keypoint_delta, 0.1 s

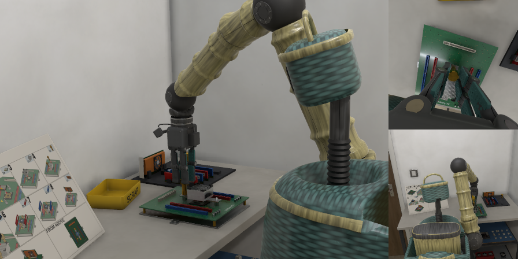R -46 542 1780, 0 100 -2, 52 1 86, 22. Base. Camera 642, -1 22 97, 100 3 0

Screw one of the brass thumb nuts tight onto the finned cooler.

R500500501492500486508501512 B500500500
